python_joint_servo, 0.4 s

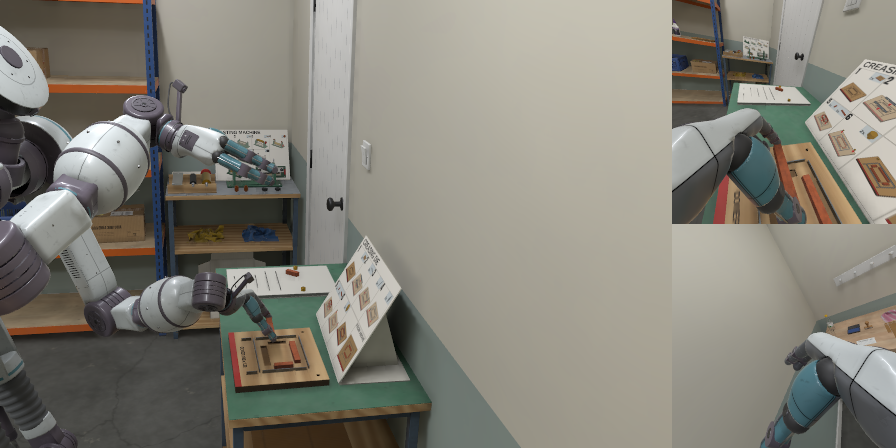R joints 104 54 -61 129 -147 102 -36, 702 -213 1436, 83 35 -43, 39 -92 2, 119, tips 21 -14 152, 30 130 154, 6 130 155. L joints 34 3 -31 105 -45 -111 125, 682 143 905, 63 14 -76, 21 -98 0, 74, tips 21 6 153, 21 -120 155, 9 -56 78. Torso joints 523. Base. Camera 887 -1532 1729, -2 95 -30, 100 3 3
right.servo_j([1.811, 0.936, -1.060, 2.258, -2.567, 1.780, -0.633])
right.gripper.move(0.119)
right.move_thumb(0.021, -0.014, 0.152)
right.move_index(0.030, 0.130, 0.154)
right.move_middle(0.006, 0.130, 0.155)
left.servo_j([0.590, 0.061, -0.534, 1.831, -0.779, -1.936, 2.190])
left.gripper.move(0.074)
left.move_thumb(0.021, 0.006, 0.153)
left.move_index(0.021, -0.120, 0.155)
left.move_middle(0.009, -0.056, 0.078)
torso.move(0.523)
base.move(0.000, 0.000, 0.000)

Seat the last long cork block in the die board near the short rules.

right.servo_j([1.812, 0.935, -1.060, 2.258, -2.567, 1.781, -0.633])
left.servo_j([0.592, -0.009, -0.586, 1.750, -0.829, -1.944, 2.257])
left.gripper.move(0.058)
left.move_thumb(0.021, -0.002, 0.154)
left.move_index(0.021, -0.113, 0.156)
